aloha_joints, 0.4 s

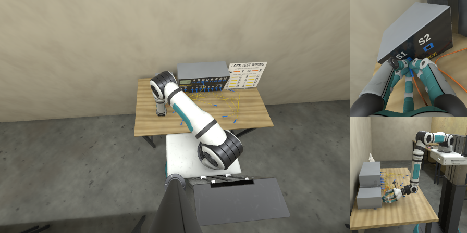R joints -35 77 96 -142 65 -5, 655 254 52, 94 -1 -33, -33 0 -94, 12, tips 0 -9 146, 9 1 144, 9 14 150, -9 13 150, -7 2 143. Torso joints 867. Base. Camera -1 184 950, 41 -3 -91, -8 -100 0
[-0.620, 1.351, 1.670, -2.479, 1.134, -0.079, 0.07, 0.000, -0.009, 0.146, 0.009, 0.001, 0.144, 0.009, 0.014, 0.150, -0.009, 0.013, 0.150, -0.007, 0.002, 0.143, 0.867, 0.000, 0.000, 0.000]

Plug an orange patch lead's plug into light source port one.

[-0.609, 1.354, 1.646, -2.485, 1.123, -0.088, 0.00, 0.000, -0.008, 0.148, -0.001, 0.000, 0.139, 0.004, 0.006, 0.146, -0.004, 0.006, 0.146, 0.002, -0.001, 0.139, 0.867, 0.000, 0.000, 0.000]
